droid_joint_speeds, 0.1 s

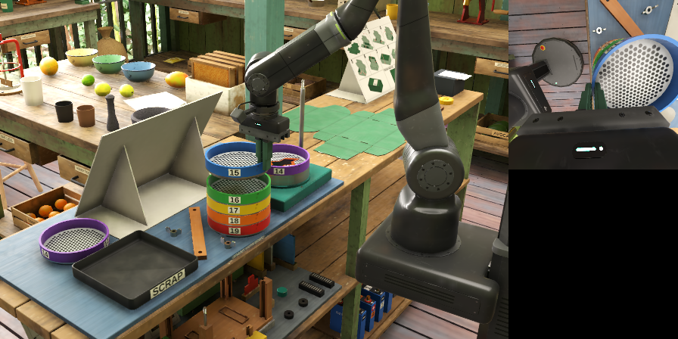R joints -24 21 104 0 55 118, 425 94 197, -1 0 -100, 100 -7 -1, 4. Torso joints 528. Camera -261 1218 796, 49 -77 -42, -84 -54 0

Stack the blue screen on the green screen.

[0.00, 0.00, 0.00, 0.00, 0.00, 0.00, 1.00, 0.000]
